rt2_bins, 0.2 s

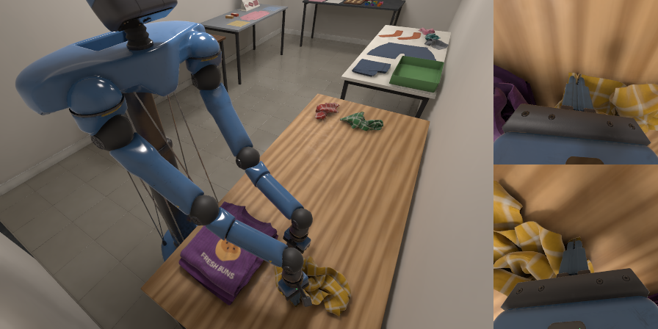R 695 -144 816, 19 -9 -98, -42 -91 0, 2. L 612 17 814, -1 -7 -100, 98 -18 0, 3. Base. Camera 764 -493 1798, -43 59 -68, 83 56 -4

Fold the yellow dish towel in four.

0 128 128 129 128 128 128 255 129 128 129 128 128 128 235 128 128 128
